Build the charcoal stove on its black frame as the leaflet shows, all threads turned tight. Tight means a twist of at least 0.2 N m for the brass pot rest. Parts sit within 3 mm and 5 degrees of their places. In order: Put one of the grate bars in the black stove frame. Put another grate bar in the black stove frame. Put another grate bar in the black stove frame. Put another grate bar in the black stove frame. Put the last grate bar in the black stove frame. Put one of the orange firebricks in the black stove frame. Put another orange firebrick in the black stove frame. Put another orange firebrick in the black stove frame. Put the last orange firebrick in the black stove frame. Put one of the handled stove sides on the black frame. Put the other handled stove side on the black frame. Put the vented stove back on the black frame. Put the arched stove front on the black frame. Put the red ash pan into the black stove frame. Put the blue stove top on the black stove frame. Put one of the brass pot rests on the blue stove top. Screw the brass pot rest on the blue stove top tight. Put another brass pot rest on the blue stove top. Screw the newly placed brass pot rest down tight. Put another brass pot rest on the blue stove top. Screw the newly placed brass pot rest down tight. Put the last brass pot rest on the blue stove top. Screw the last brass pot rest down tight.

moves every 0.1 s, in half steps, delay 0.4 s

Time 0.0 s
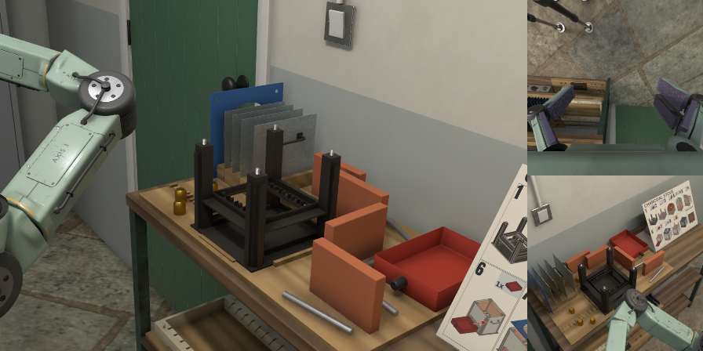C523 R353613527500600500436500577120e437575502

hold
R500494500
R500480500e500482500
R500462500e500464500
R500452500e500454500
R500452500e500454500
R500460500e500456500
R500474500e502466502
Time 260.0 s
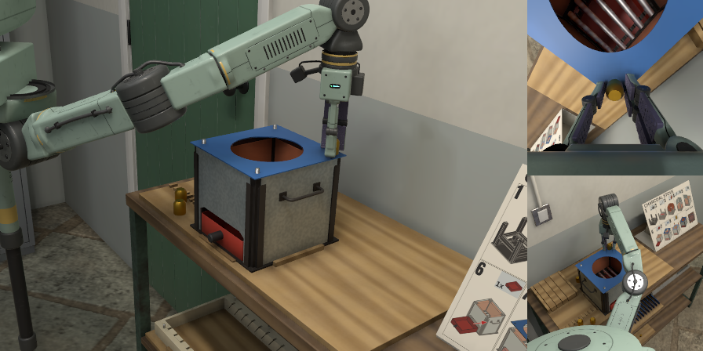C523 R536593517500600500515500599028e456569497

hold
R500500502500544500500
R500500502500588500500
R500500502500608500500
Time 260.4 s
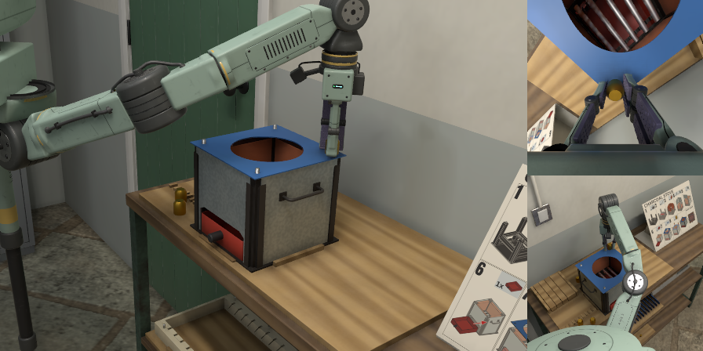C523 R536593516500600500510500600025e456569497

R500500500500610500500
R500500500500610500500
R500500500500610500500
R500500500500608500500
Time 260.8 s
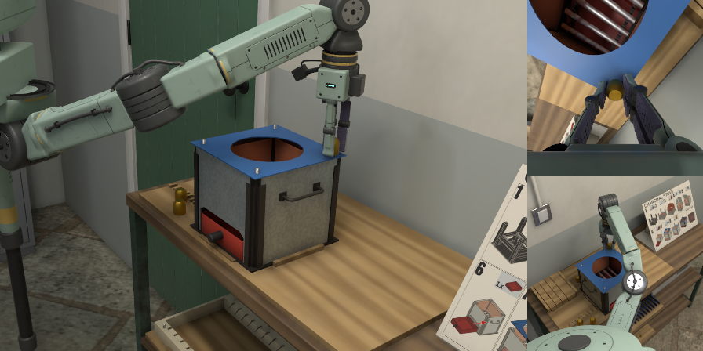C523 R536593516500600500548500588025e456569497

R500500500500610500500
R500500500500610500500
R500500500500608500500
R500500500500608500500
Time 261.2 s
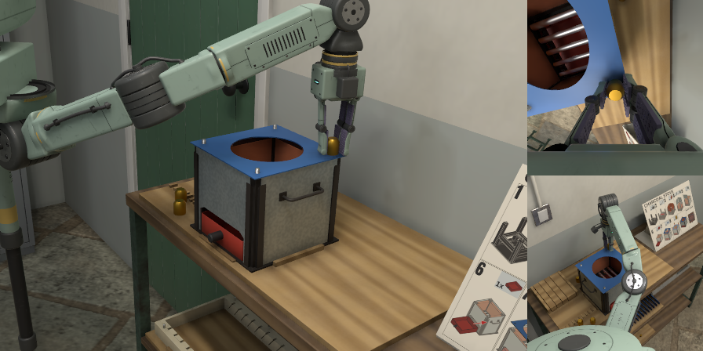C523 R536594517500600500597500526025e456568497

R500500500500608500500
R498500500500610500500
R498500500500608500500
R498500500500610500500
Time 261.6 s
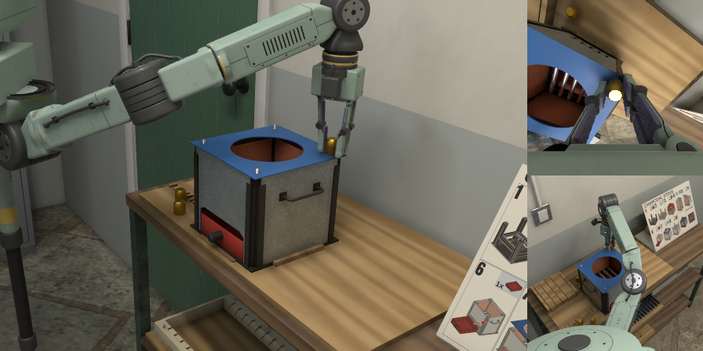C523 R536594517500600500586500450025e455567497

R498500500500610500500
R498500500500610500500
R498500500500608500500
R498500500500610500500
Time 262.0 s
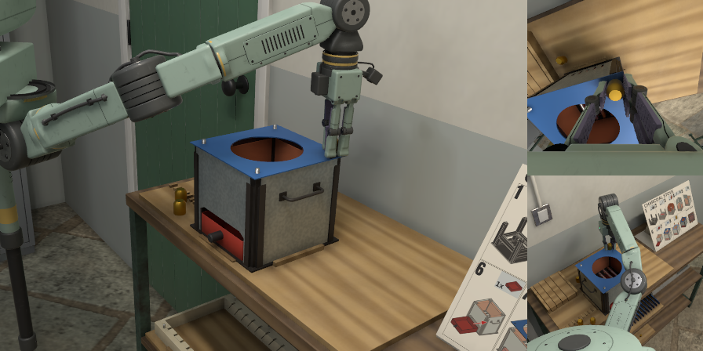C523 R536594517500600500525500403025e454565497

R498500500500610500500
R498500500500608502500
R498500502500608500500
R498500502500612500500
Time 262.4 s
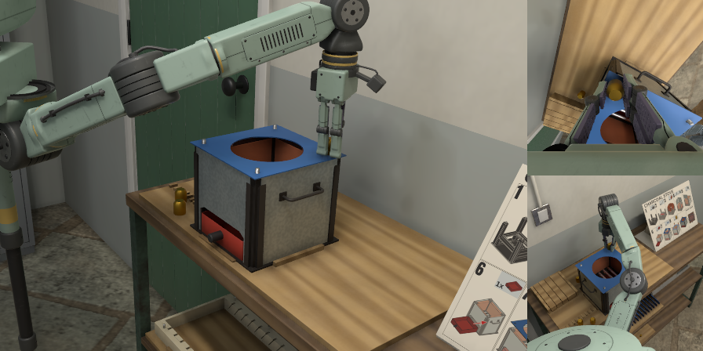C523 R536594516501600500448500415025e453563498

R498500502500610500500
R498500502500608500500
R498500502500610500500
R498500502502610500500
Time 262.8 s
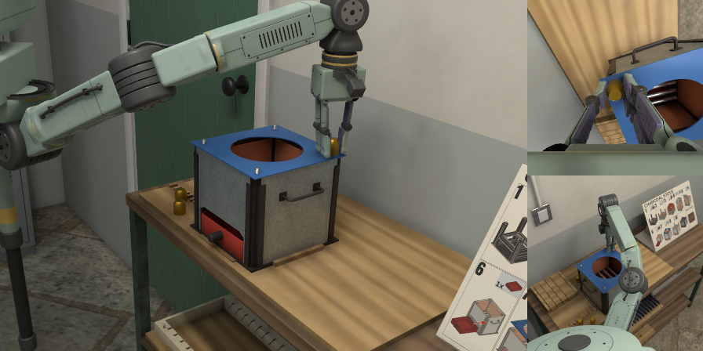C523 R536594516501600500402500478025e452561498

R498500502502602500510
R500500502500566500508
R500500502500526500500
hold
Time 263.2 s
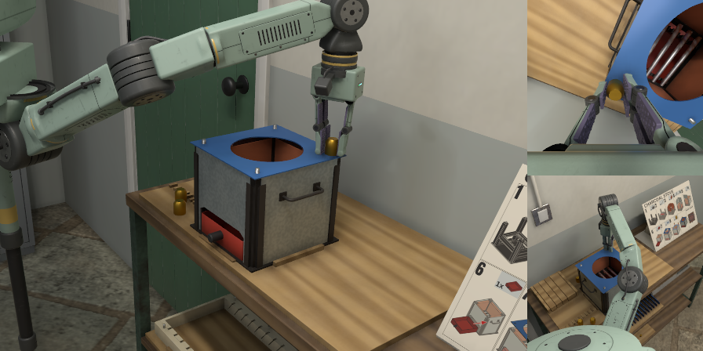C523 R536594516500600500416500554025e452559499

hold
hold
R500500500500456502509
R500500500500412502500
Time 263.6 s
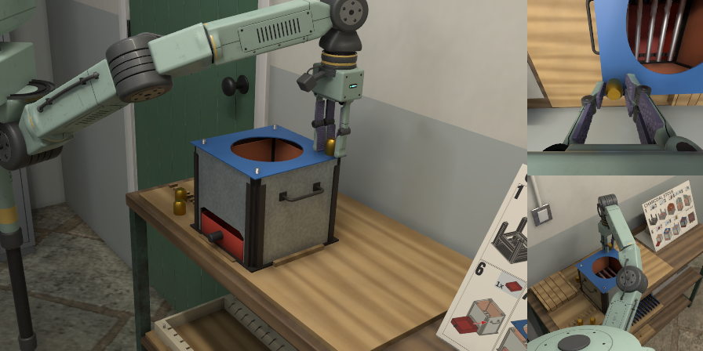C523 R536594517500600500444500583033e451558500

R500502500500392500500
R500500500500390500500
R500500498500392500500
R500500500500392500500
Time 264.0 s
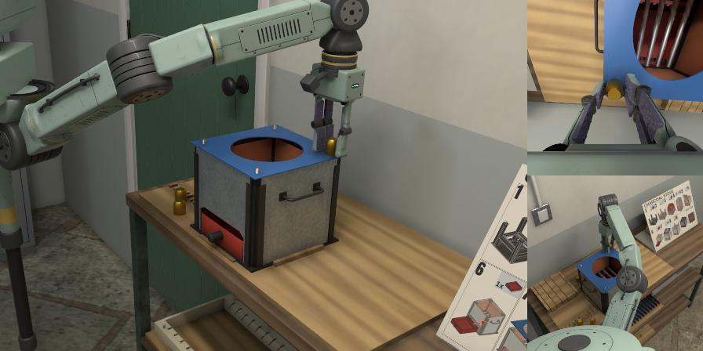C523 R536594517500600500428500569034e451558500

R500500500500390500500
R500500500500392500500
R500500500500392500500
R500500500500392500500
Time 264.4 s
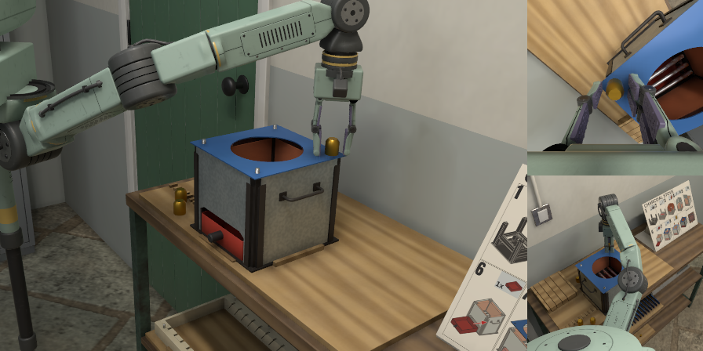C523 R536594516500600500400500497042e452561499

R500500500500390500500
R500500500500392500500
R500500500500390500500
R500500500500392500500
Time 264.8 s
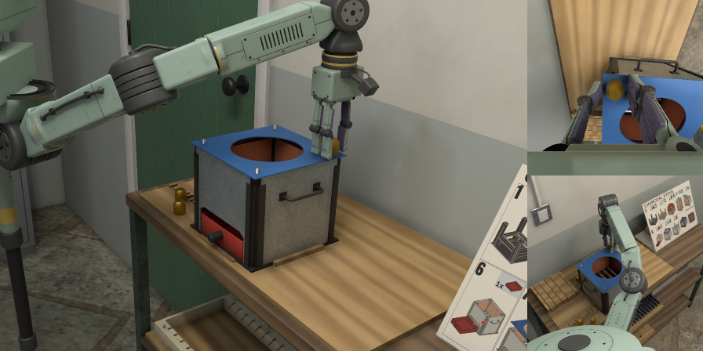C523 R536594516500600500432500427042e453563498

R500500500500390500500
R500502500500392500500
R500502500500390500500
R500500500500390500500
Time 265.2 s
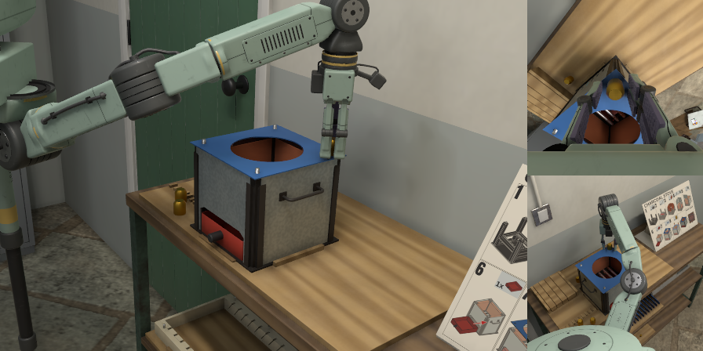C523 R536594516500600500505500400042e454565497

R500498500500390500500
R500500500500390500500
R500502500500390500500
R500500500500390500500
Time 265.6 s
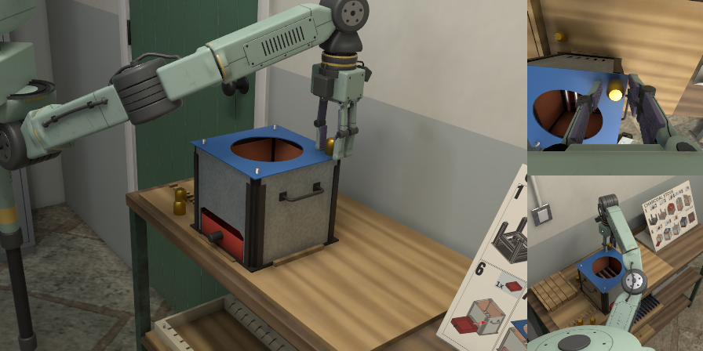C523 R536594516500600500574500433042e455566497

R500500500500392500500
R500500500500390500500
R500500500500390500500
R500500500498390500460
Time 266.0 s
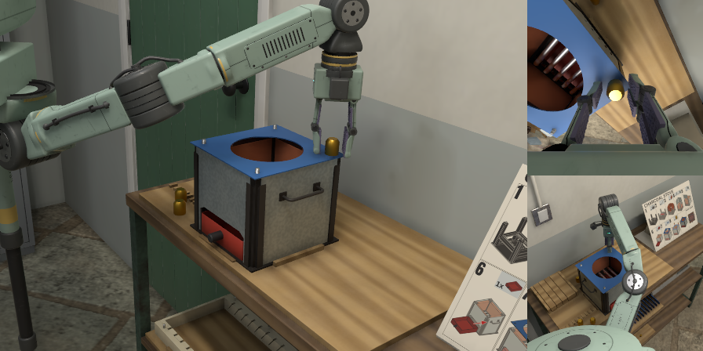C523 R536594516500600500600500506042e455568497

R500500500498390500460
R500500502500400500460
R500500500500434500464
R500500500
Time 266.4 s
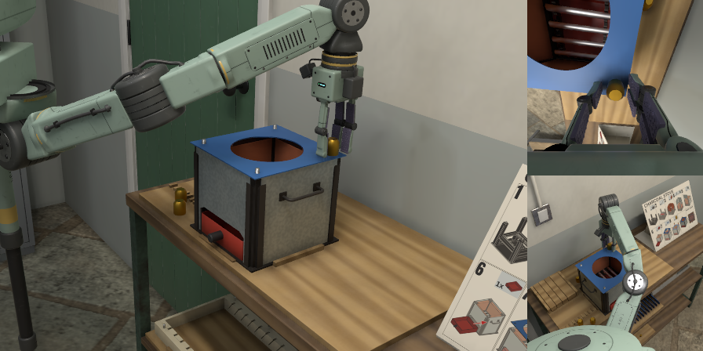C523 R536594516500600500566500575042e456569497

R500500502500496500500
hold
hold
hold
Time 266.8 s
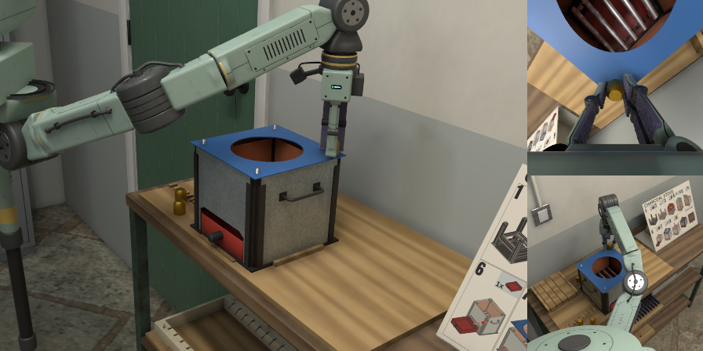C523 R536594516500600500513500599026e456570497

R500500502502544500500
R500500502502588500500
R500500502502608500500
R500500500502608500500
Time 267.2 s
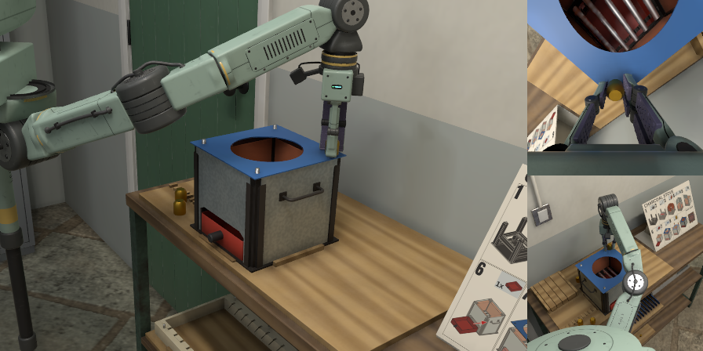C523 R536594516500600499513501599025e456570497

R500500500500608500500
R500500500500610498500
R500500500500608498500
R500500500500608498500
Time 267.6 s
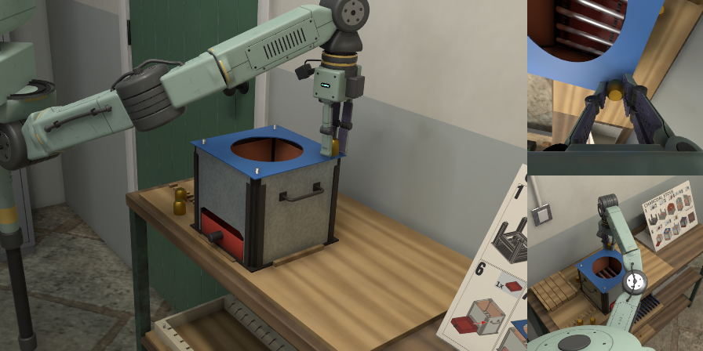C523 R536594516500600500566501575025e456569497

R500500500500610498500
R500500500500610498500
R500500500500608498500
R500500498500610498500
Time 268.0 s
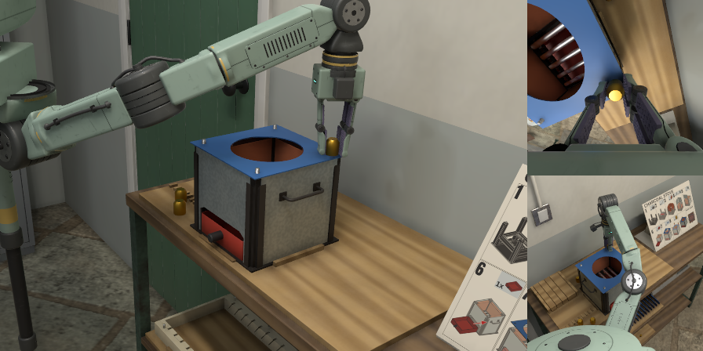C523 R536594517499600500600501507025e456568497

R498500498498610498500
R498500498498610498500
R498500500498608500500
R498500500498608500500
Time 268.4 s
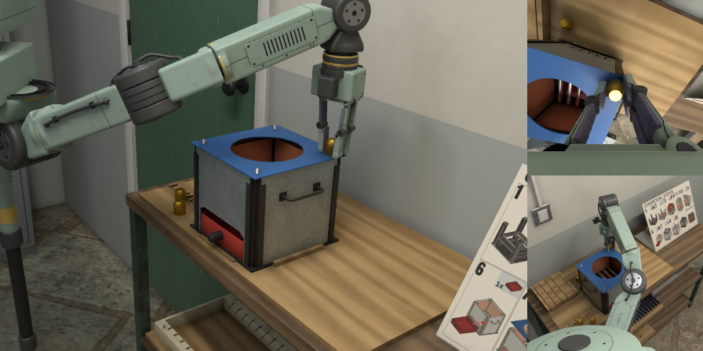C523 R536594517499600500575501434025e455567498

R498500500498608500500
R498500500498608500500
R498500500498608502500
R498498500498610502500
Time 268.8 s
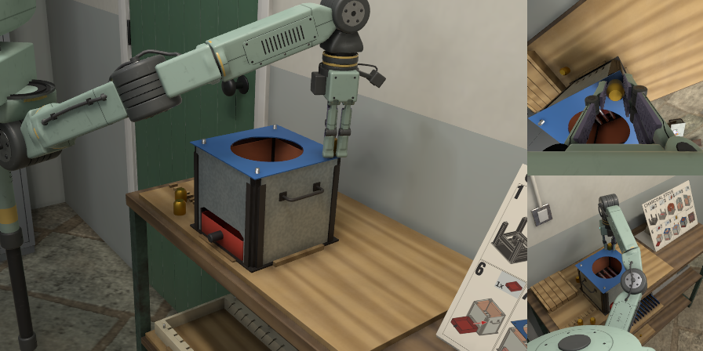C523 R537594517500600501505501400025e454565497

R498498500500608502500
R498498502500608502500
R498498502500608502500
R498498502500608502500
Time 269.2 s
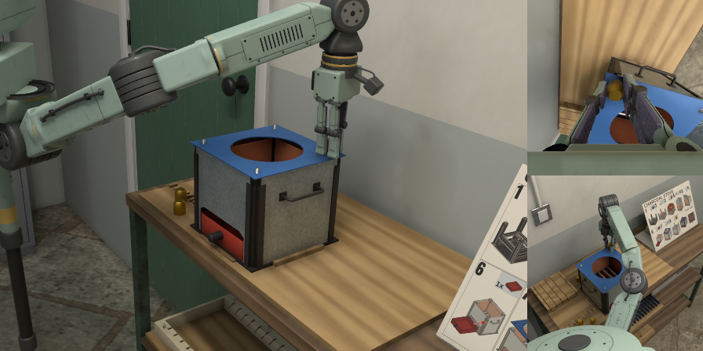C523 R537594516501600501433501426025e453563497

R498498502500610502500
R498498502500606502500
R498498502500608502500
R498498502500604502500
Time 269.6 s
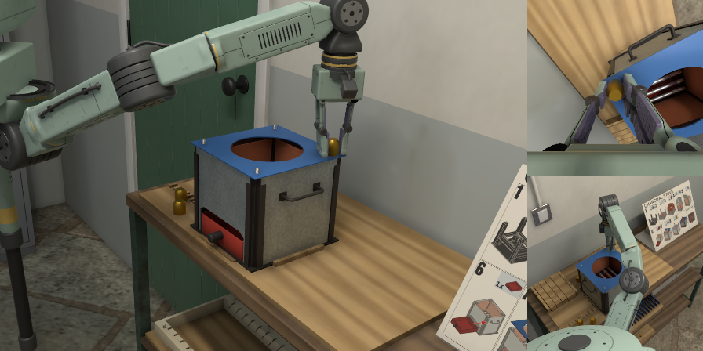C523 R536594516501600500400501496025e452561498

R500498502500566500500
R498498502500528498500
hold
R498498500502502502500
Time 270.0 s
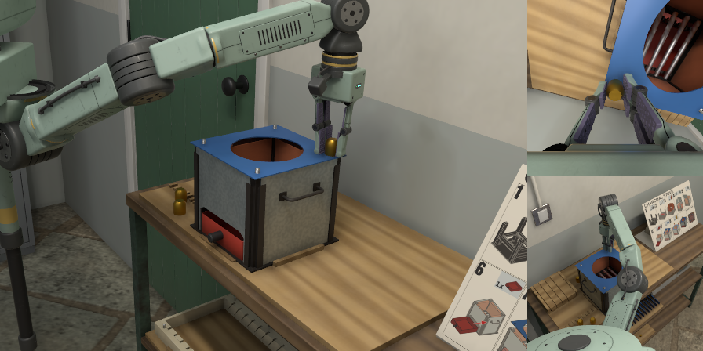C523 R536594516500600500425500567025e451559499

hold
hold
R498498502502500502519
hold
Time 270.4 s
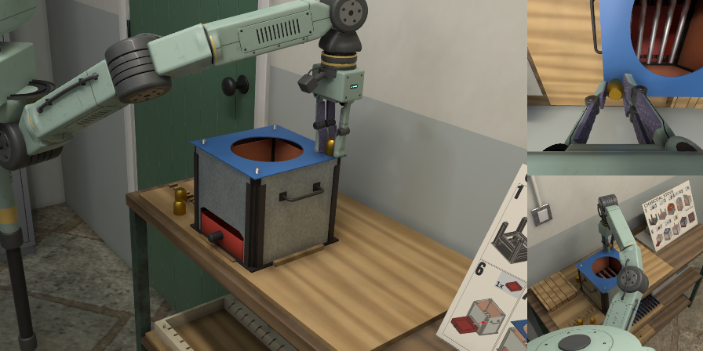C523 R536594516501600499440501580025e451558499

hold
R500502498
hold
hold
hold
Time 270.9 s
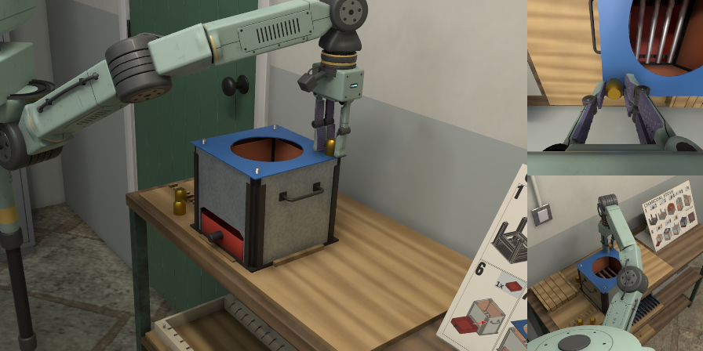C523 R536594517501600500440500580034e451558499

hold
R500500500500456500496
R500500500500412500492
R500500500500392500500
R500500500500398500500
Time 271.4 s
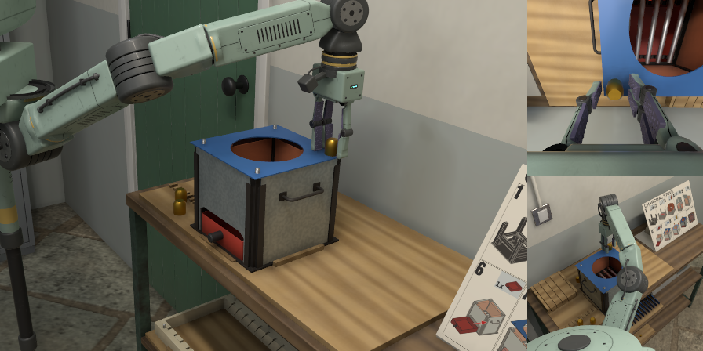C523 R536594517500600500440500580044e451558499

R500500500500436500500
R500500500498474500500
hold
R500500500500500500464
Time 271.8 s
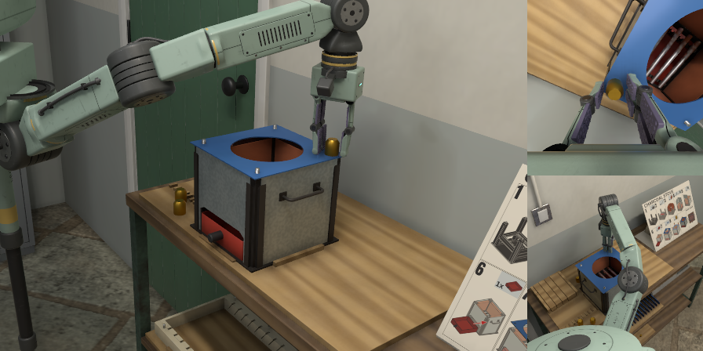C523 R536594517500600500405500532036e452560499

R500500500
hold
hold
hold
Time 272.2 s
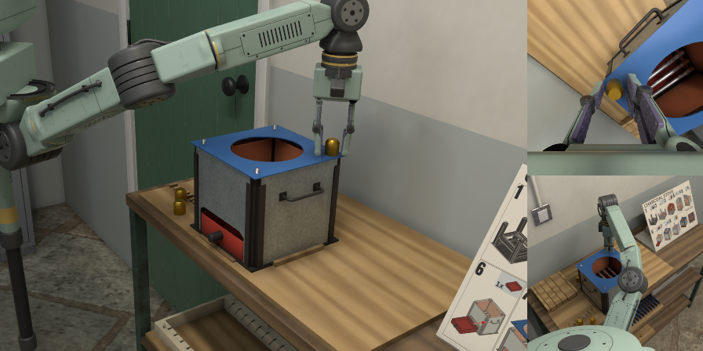C523 R536594517500600500401500512036e452560499

hold
hold
hold
hold
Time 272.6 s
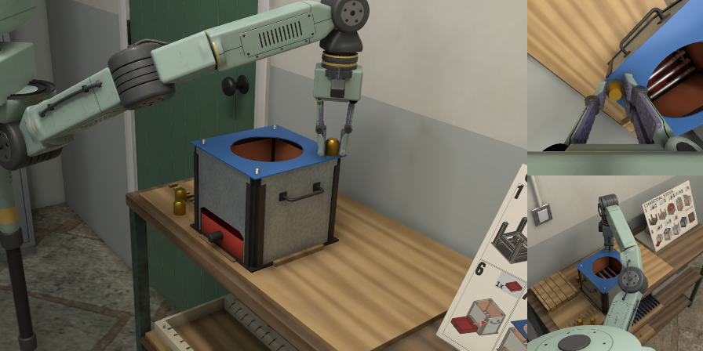C523 R536594516500600500401500513025e452561499

hold
R498500500500532500500
R498500500500564500500
R498500502500580502500
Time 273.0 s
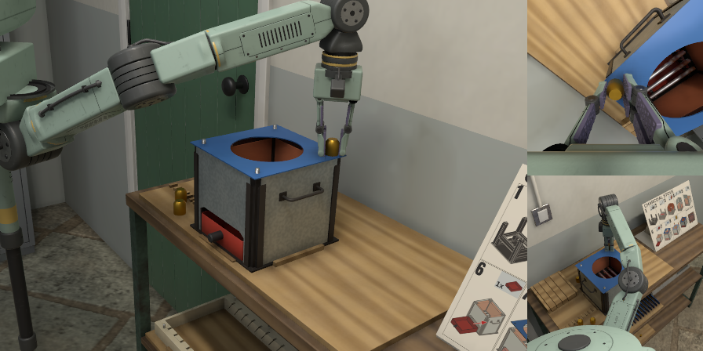C523 R536594516500600500401500512025e452561499

R498500502500580504500
R498500502502576504500
R500500502502572500500
R500500502500550498500
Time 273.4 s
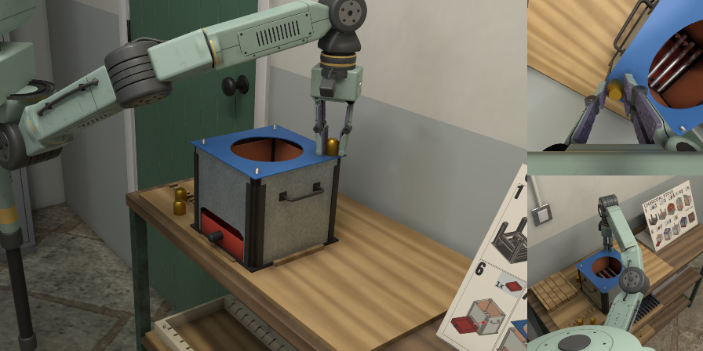C523 R536594516502600500408502540025e451560498

hold
hold
hold
R498498502502502502519
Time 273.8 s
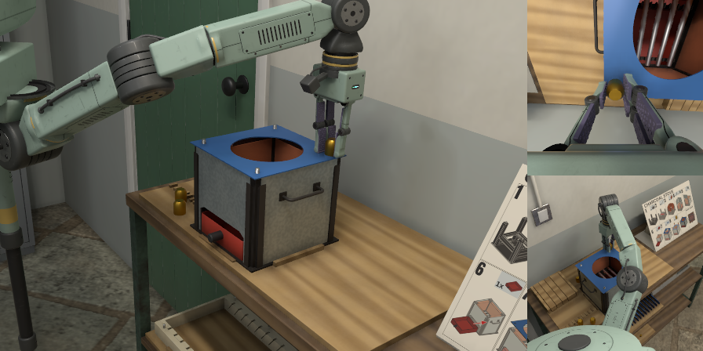C523 R536594516501600500440501580025e451559500

hold
hold
R500500500
hold
hold
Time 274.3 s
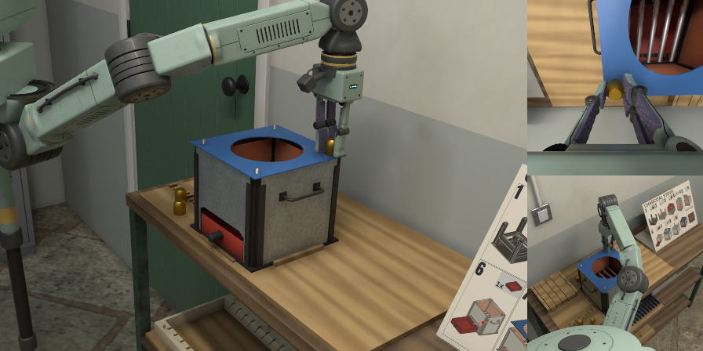C523 R536594516501600499443501582024e451558499

hold
hold
R500474500
R500448500
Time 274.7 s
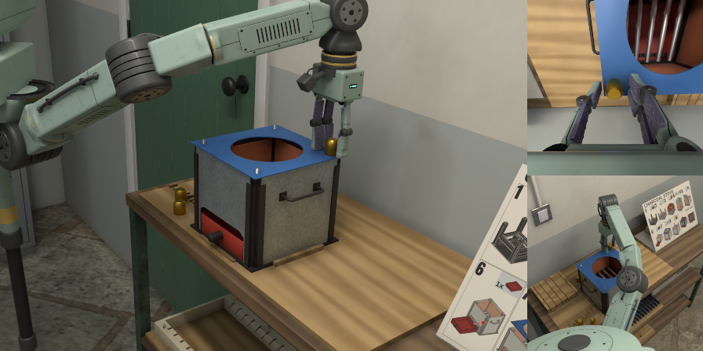C523 R536594517500600500443500582044e451558499

R500434504500498500500
R505444510500494498497
R514470523500486494500
R518494535501478490500
R523514545503470486500
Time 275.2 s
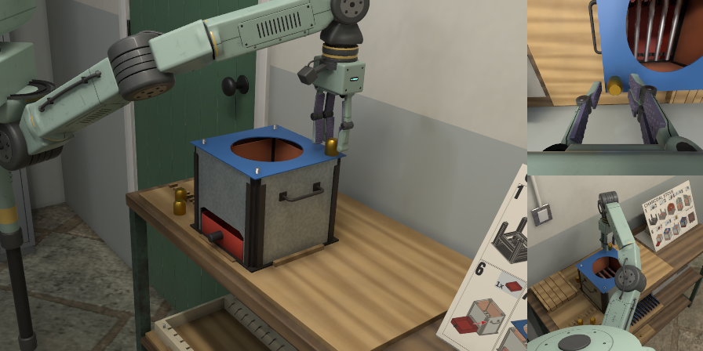C523 R536589517500600500443500582044e452557502

R523526549501466486500
R519530551499464488500
R518530553499464490500e505518488
R509526549497464492500e511526489
